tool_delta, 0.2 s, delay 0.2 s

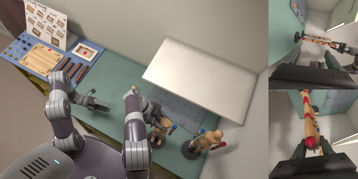R 146 894 259, 68 68 -29, 40 -1 92, 48. L -159 1103 416, 96 4 -28, 4 -100 -1, 81. Base. Camera 1284, 0 90 44, 100 0 0

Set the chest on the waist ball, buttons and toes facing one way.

R503500502500500500490 L500500500500500500500 B500500500
